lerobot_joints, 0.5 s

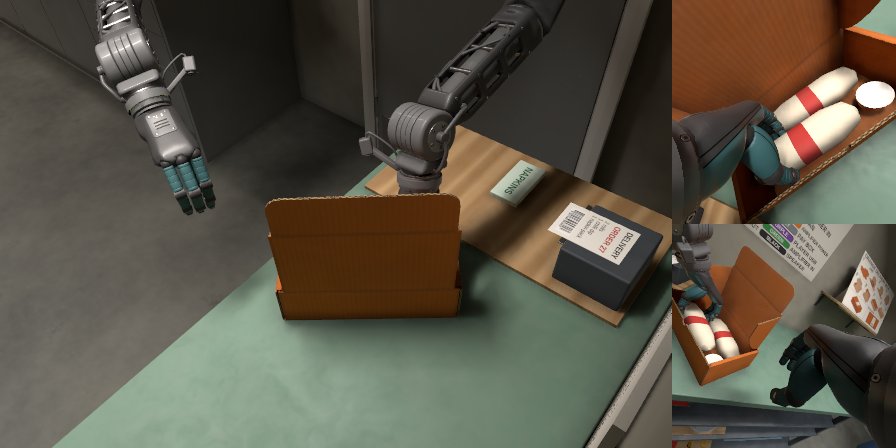R joints 17 30 -29 96 42 -46 -10, 584 -145 1008, 21 15 -97, 79 56 26, 40, tips 15 19 124, 21 74 125, 4 74 125, -12 74 121. L joints 41 28 -66 71 34 -57 45, 570 166 868, -25 0 -97, -97 1 25, 52, tips 15 -13 124, 21 -81 125, 4 -80 125, -12 -77 121. Torso joints 544. Base. Camera 1167 186 1608, -66 -15 -74, -13 99 -8
{"right_j1.pos": 17.3, "right_j2.pos": 29.7, "right_j3.pos": -28.5, "right_j4.pos": 96.4, "right_j5.pos": 42.3, "right_j6.pos": -45.9, "right_j7.pos": -10.1, "right_grip.pos": 41, "right_thumb_x.pos": 15.2, "right_thumb_y.pos": 19.4, "right_thumb_z.pos": 124.0, "right_index_x.pos": 21.0, "right_index_y.pos": 74.2, "right_index_z.pos": 125.0, "right_middle_x.pos": 4.1, "right_middle_y.pos": 73.6, "right_middle_z.pos": 125.3, "right_ring_x.pos": -12.4, "right_ring_y.pos": 74.4, "right_ring_z.pos": 121.3, "left_j1.pos": 40.6, "left_j2.pos": 27.7, "left_j3.pos": -65.6, "left_j4.pos": 70.8, "left_j5.pos": 33.8, "left_j6.pos": -57.3, "left_j7.pos": 45.5, "left_grip.pos": 54, "left_thumb_x.pos": 15.1, "left_thumb_y.pos": -13.2, "left_thumb_z.pos": 124.5, "left_index_x.pos": 20.7, "left_index_y.pos": -80.6, "left_index_z.pos": 125.4, "left_middle_x.pos": 3.7, "left_middle_y.pos": -80.0, "left_middle_z.pos": 125.4, "left_ring_x.pos": -12.5, "left_ring_y.pos": -77.1, "left_ring_z.pos": 121.2, "t1.pos": 544.3, "forward.pos": 0.0, "left.pos": 0.0, "turn_left.pos": 0.0}

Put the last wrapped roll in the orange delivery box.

{"right_j1.pos": 17.3, "right_j2.pos": 29.7, "right_j3.pos": -28.5, "right_j4.pos": 96.4, "right_j5.pos": 42.5, "right_j6.pos": -45.9, "right_j7.pos": -10.2, "right_grip.pos": 41, "right_thumb_x.pos": 15.1, "right_thumb_y.pos": 19.7, "right_thumb_z.pos": 124.0, "right_index_x.pos": 21.5, "right_index_y.pos": 74.2, "right_index_z.pos": 125.8, "right_middle_x.pos": 4.1, "right_middle_y.pos": 73.8, "right_middle_z.pos": 125.3, "right_ring_x.pos": -12.4, "right_ring_y.pos": 75.1, "right_ring_z.pos": 121.4, "left_j1.pos": 40.2, "left_j2.pos": 26.4, "left_j3.pos": -65.8, "left_j4.pos": 67.9, "left_j5.pos": 33.4, "left_j6.pos": -55.7, "left_j7.pos": 44.9, "left_grip.pos": 39, "left_thumb_x.pos": 14.8, "left_thumb_y.pos": -29.9, "left_thumb_z.pos": 122.5, "left_index_x.pos": 20.4, "left_index_y.pos": -69.9, "left_index_z.pos": 124.4, "left_middle_x.pos": 4.6, "left_middle_y.pos": -75.7, "left_middle_z.pos": 124.4, "left_ring_x.pos": -12.4, "left_ring_y.pos": -76.0, "left_ring_z.pos": 121.2, "t1.pos": 544.2, "forward.pos": 0.1, "left.pos": 0.1, "turn_left.pos": 0.0}
